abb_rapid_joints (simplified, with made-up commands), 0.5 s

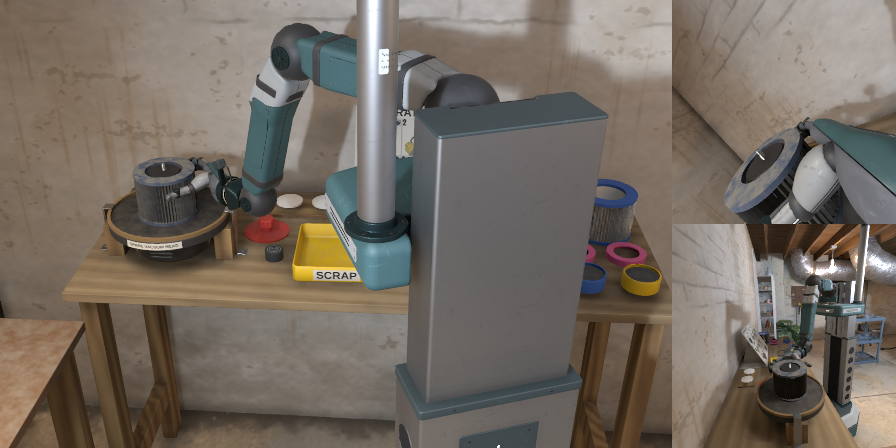R joints -34 79 85 -66 84, 628 420 183, 32 93 -17, 95 -33 0, 96, tips 15 -36 106, 21 129 107, 4 130 108. Torso joints 806. Camera -1011 472 968, 84 -21 -49, -25 -97 -2
MoveAbsJ [-33.6,79.3,84.9,-66.3,84.2], v10, fine, tool0;
g_MoveTo 96.0;
Set_thumb [15.4,-36.5,106.3];
Set_index [20.8,129.4,107.0];
Set_middle [4.3,130.5,108.2];
Set_torso [806.1];

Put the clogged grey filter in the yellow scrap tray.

MoveAbsJ [-34.0,79.9,83.1,-65.2,84.1], v20, fine, tool0;
Set_thumb [15.3,-29.3,112.6];
Set_index [20.7,127.1,108.8];
Set_middle [4.3,120.7,116.0];
